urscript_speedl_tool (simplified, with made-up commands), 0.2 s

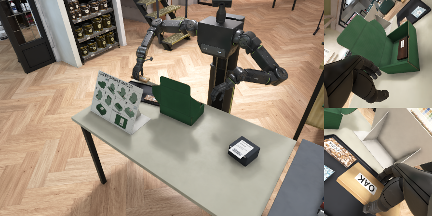R -214 912 1541, -1 100 -1, -44 -1 -90, 52, tips 14 3 105, 17 68 106, 3 67 106, -11 66 102, -23 67 92. L 302 860 1159, -17 97 -19, 98 18 5, 35, tips 12 -15 104, 18 -63 105, 3 -63 105, -11 -64 102, -23 -66 92. Base. Camera 1023, -3 62 78, 100 5 0

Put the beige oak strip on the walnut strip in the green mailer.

right: speedl(in_tool([0.249, 0.082, -0.009, -0.12, 0.00, 0.07]), a=5)
right: rq_move(138)
right: set_thumb([-0.008, -0.001, 0.000])
right: set_index([0.000, 0.000, 0.000])
right: set_middle([0.000, 0.000, 0.000])
right: set_ring([0.000, 0.000, 0.000])
right: set_little([0.000, 0.000, 0.000])
left: speedl(in_tool([0.000, 0.000, 0.000, 0.00, 0.00, 0.00]), a=5)
left: rq_move(144)
left: set_thumb([0.000, 0.000, 0.000])
left: set_index([0.000, 0.000, 0.000])
left: set_middle([0.000, 0.000, 0.000])
left: set_ring([0.000, 0.000, 0.000])
left: set_little([0.000, 0.000, 0.000])
set_base([0.000, 0.000, 0.00])
